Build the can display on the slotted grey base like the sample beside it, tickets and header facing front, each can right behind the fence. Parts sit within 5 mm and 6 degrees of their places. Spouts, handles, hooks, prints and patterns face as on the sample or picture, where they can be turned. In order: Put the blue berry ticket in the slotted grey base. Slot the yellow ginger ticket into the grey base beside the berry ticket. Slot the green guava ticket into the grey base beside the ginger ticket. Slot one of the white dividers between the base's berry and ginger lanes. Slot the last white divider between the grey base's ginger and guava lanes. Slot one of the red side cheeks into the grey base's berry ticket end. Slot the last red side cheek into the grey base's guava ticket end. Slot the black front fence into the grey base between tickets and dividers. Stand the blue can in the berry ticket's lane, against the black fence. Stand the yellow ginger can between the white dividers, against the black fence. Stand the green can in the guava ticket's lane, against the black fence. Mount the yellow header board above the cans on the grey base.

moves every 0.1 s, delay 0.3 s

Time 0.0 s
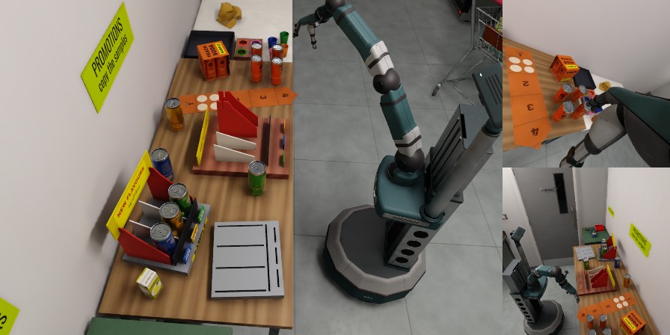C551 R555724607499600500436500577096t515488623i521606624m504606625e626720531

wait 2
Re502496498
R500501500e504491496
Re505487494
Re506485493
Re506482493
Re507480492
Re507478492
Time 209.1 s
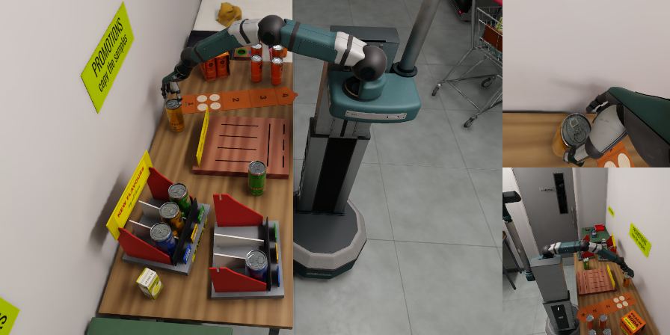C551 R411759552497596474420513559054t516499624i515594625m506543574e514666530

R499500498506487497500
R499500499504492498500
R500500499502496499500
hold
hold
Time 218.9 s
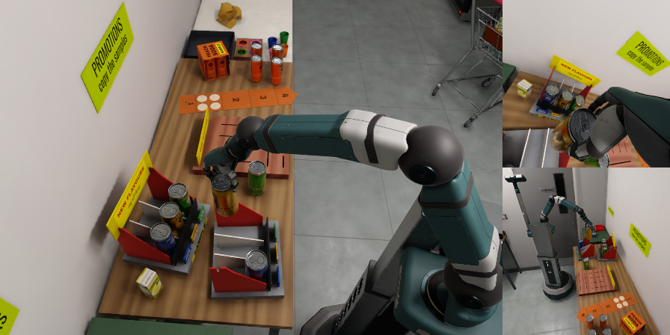C551 R478697399508599488421513560042t515508624i515585625m506545563e570612346

R501497500 B513499479
B506499490
R500497500
hold
hold
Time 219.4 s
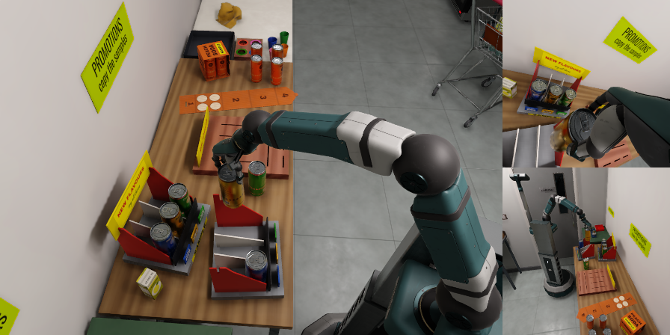C551 R481697404506599487428513568042t515508624i515585625m506545563e567612342

hold
hold
R506498495 B500500500
R511499490
R518505483
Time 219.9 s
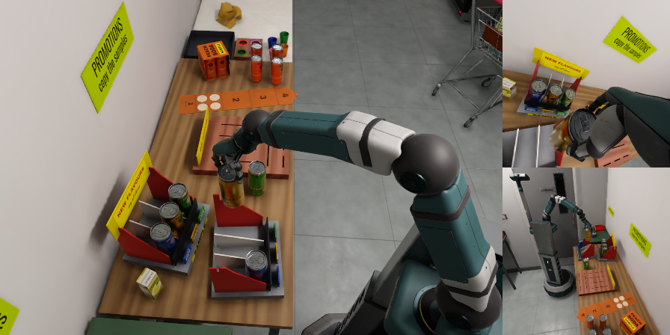C551 R481697404506599487428513568042t515508624i515585625m506545563e567612342

R523511479500499500500
R527519475
R527522475
R525523477
R521520481499499499500
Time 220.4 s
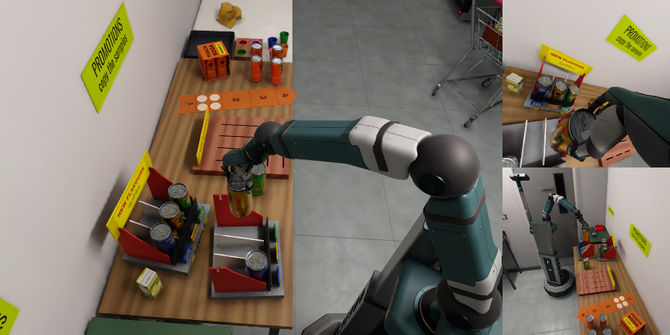C551 R489701397506599487427513567042t515508624i515585625m506545563e572608338

R515517487
R509514492
R504510496500500500500
R502506498
hold
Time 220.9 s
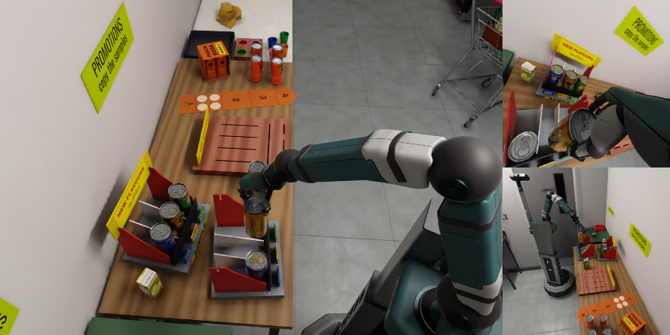C551 R499713387507599487427514567042t515508624i515585625m506545563e576605334

hold
Rt500525497
R500498500
hold
hold
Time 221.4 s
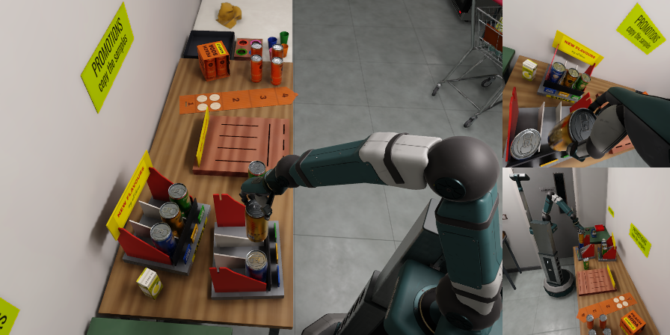C551 R500716387507599487427514567042t515508624i515585625m506545563e576606335

hold
hold
R501497500
R501496500
hold
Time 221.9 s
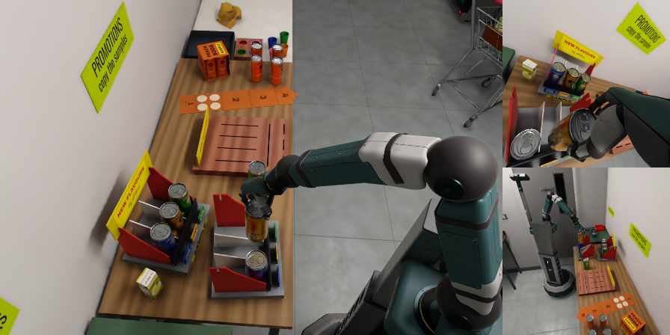C551 R500716387507599487427514567042t514508624i515585625m506545563e575606335

hold
hold
R498505500t501523498i502477497
R497514501t501521498i502479498
R497524501t501520498i502480498
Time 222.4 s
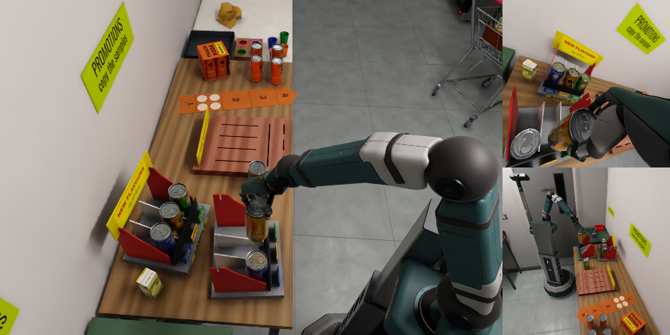C551 R500716387507599487427514567042t514508624i515585625m506545563e576606335

R499529501t501519498i502481498
R500532500t501518499i502482498
R501533500
R501533500t501517499
R501531500
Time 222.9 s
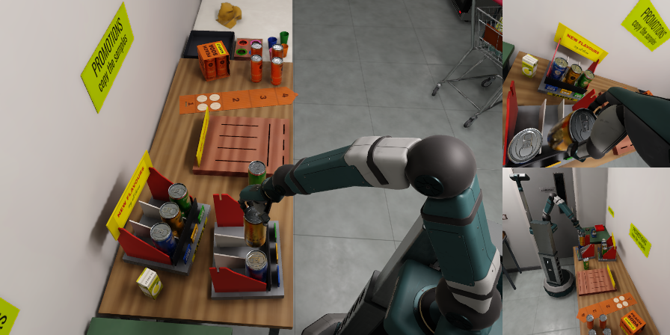C551 R499727387507599487427514566042t514508624i515585625m506545563e571609339

R501527500i500483499
R501523500
R502521500
R502520500
R502518500
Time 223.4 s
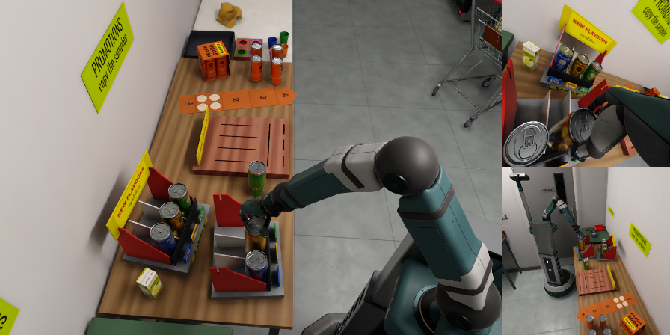C551 R499745387507599487427514566042t514508624i515586625m506545563e561618346

R501517500
R502514500
R502511500
R502507500
R501505500
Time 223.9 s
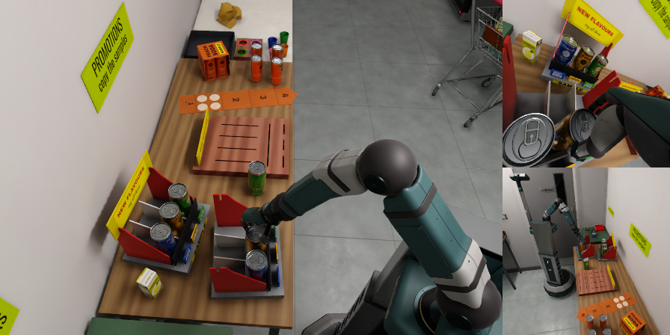C551 R500755387507599487427514567042t514508624i515586626m506545563e556623349

R501503500
hold
hold
hold
hold
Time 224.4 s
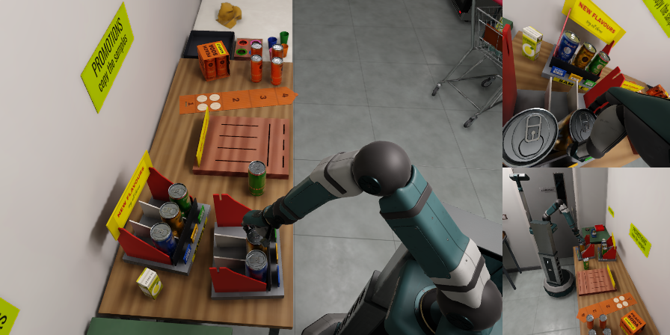C551 R500758387507599487427513567043t514507624i515585626m506545563e555626351

R500503500t501509500i501492500
Rt500501500i500501500
R500502500t500498500i500503500
R500500499t500497500i500505500
R500499499t500496500i500506500m500499503
R500498500i500505500m500499506
R501495500t500499500
R501490500m500500506
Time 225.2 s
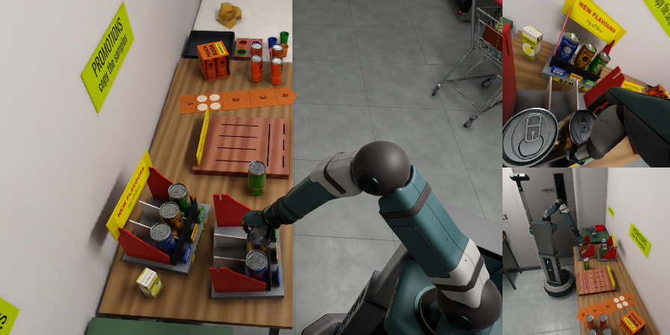C551 R500758387507599487427514567049t514503624i515588626m506545563e555626351

R500485500m500500506
R500483500t501501500
R500484499m500500503
R501487499
R500492500
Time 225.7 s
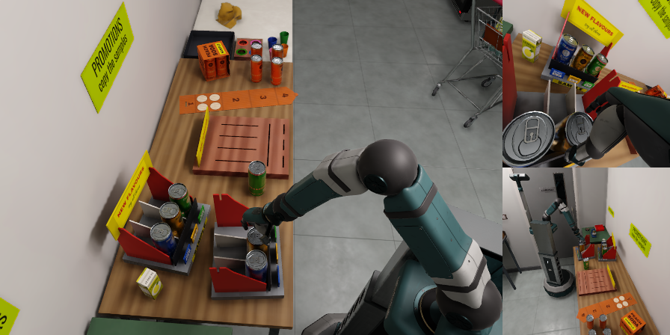C551 R500753387507599487427514567052t515501624i515592626m506543573e557622349

hold
hold
hold
hold
R499497500502497499500t500498500i500502500
R497493500504493499500
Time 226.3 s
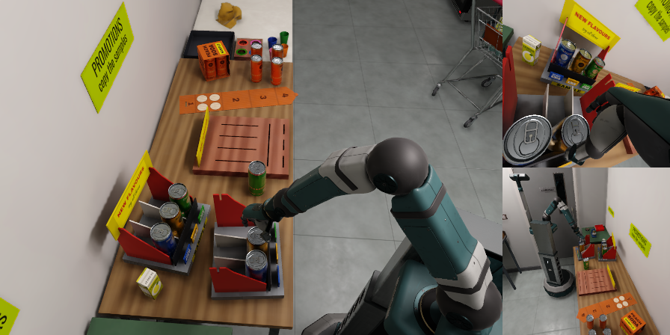C551 R500749387507599487427514567051t515502624i515592626m506543574e559620348

R495489500505489498500
R495488500506488497500
R495491501505489498500
R496495500504492498500
R498498500
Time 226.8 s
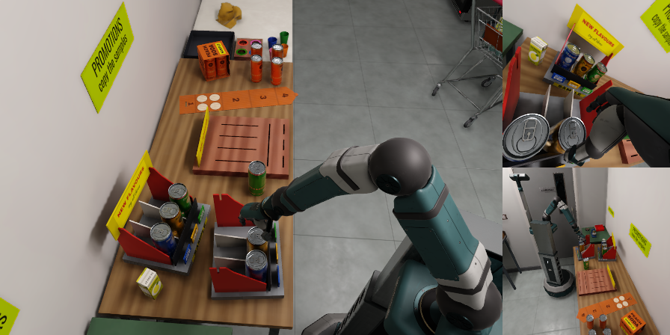C551 R499745387511599495419512557054t515500624i515594626m506543574e560618346

hold
hold
B499500501
B494500504
B488500508
B481500512
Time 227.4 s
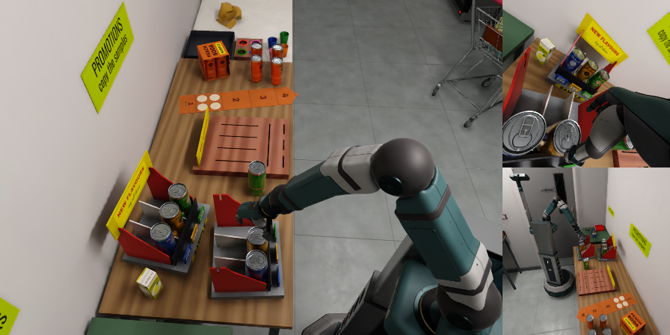C551 R498744388513599499415511552054t515500624i515594626m506543574e560618345

B474500515
B467499520
B461499524
R500500500 B456499527
B450499529
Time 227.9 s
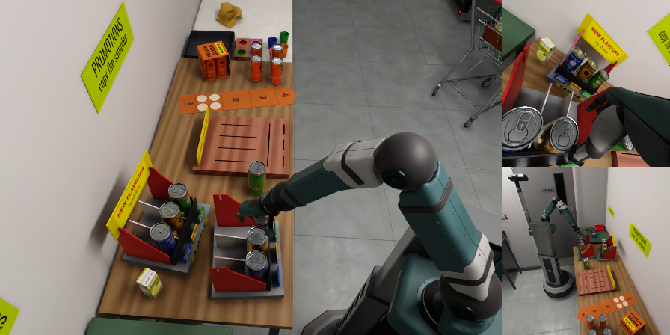C551 R499744390513599499414511549054t515500624i515594626m506543574e563618350

B445498533
B441498536
B437498538
B433498541
R499500500500499500500 B430497544
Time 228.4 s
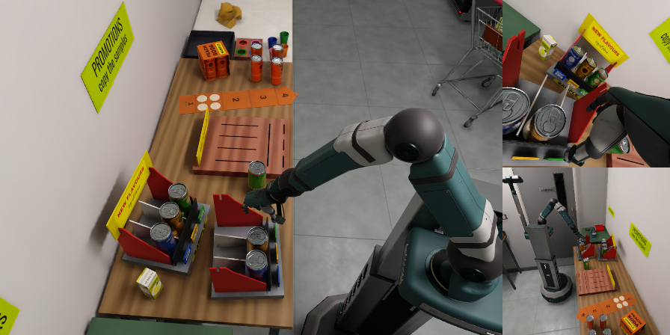C551 R504744400513599501409511540054t515500624i515594626m506543574e571618366

B428497545
B425497545
B424497546
B423496548
B423496548
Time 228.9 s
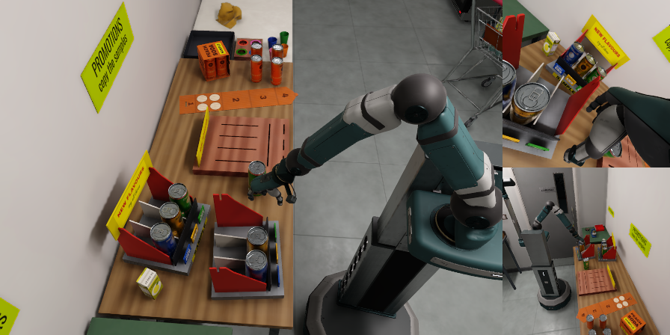C551 R508744414513599503404511525054t515500624i515594626m506543574e580618391

B423496546
B425497544
B426497544
B429497544
B431497543
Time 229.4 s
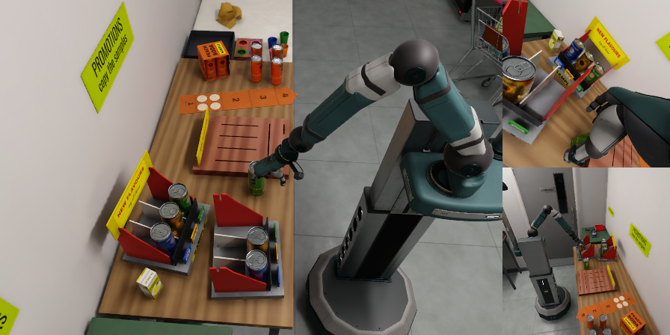C551 R511744431512599505401511508054t515500624i515594626m506543574e585618421

R500500500 B434497540
B438497537
B442498535
B448498530
B452498528
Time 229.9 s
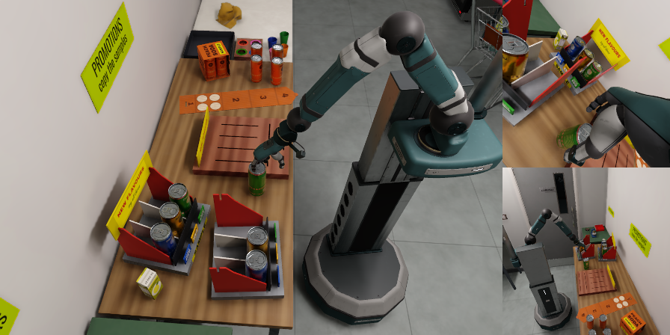C551 R510744449511599507401511491054t515500624i515594626m506543574e585618453

B458498525
B464499521
R500500500 B471499517
R500500500 B477499513
B483499509
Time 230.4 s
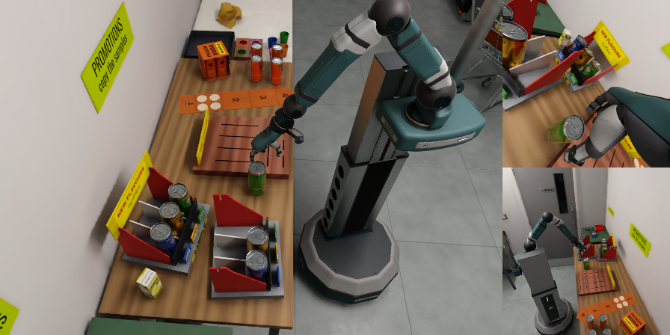C551 R509744459510599508402511481054t515500624i515594626m506543574e583618469

B490499505
hold
R501500499500500500500
hold
R500500500
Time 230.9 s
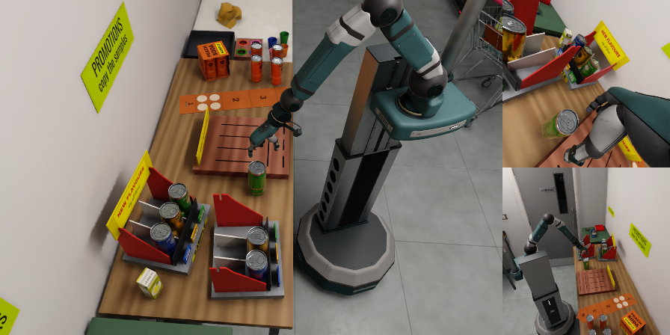C551 R507744465510599508403511477054t515500624i515594626m506543574e582618477

hold
hold
hold
hold
hold
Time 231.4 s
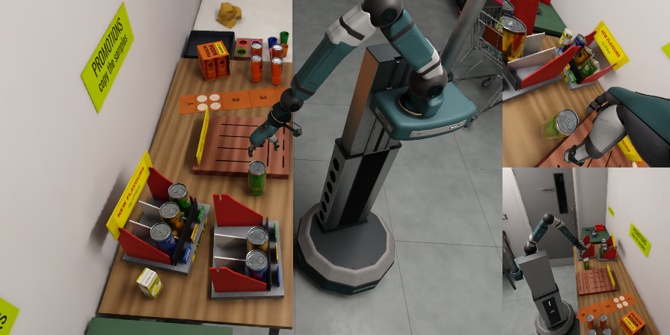C551 R507744464510599508403511477054t515500624i515594626m506543574e582618477

R499492500502496501500 B500500500
R498485499504492502500
R495482497506489502500
R492486497507487502500
R488497496507487503500
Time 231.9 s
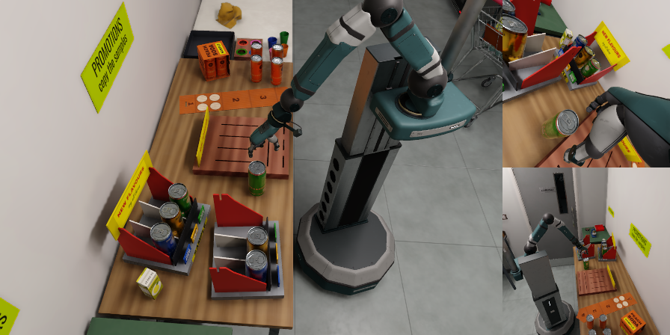C551 R507743464509599510404511475054t515500624i515594626m506543574e582617477

R487510496507487503500
R488523496508485503500
R491530497509484504500
R495529497508485504500
R498524498507488503500
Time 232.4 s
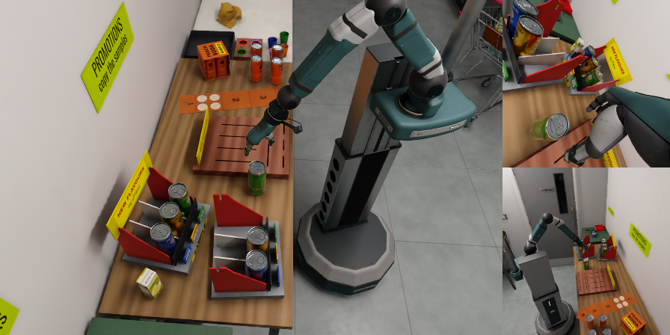C551 R502739463501597522411511456054t515500624i515594626m506543574e582617476

R500517499504493502500
R501511499
hold
hold
R500500500
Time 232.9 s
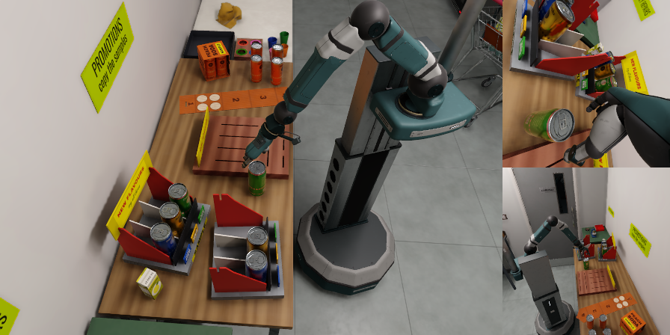C551 R499752462490594534422514439054t515500624i515594626m506543574e574625474

hold
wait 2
R502502499502496502500
R505504498504492504500
R508506497507487506500
R509507497508485508500
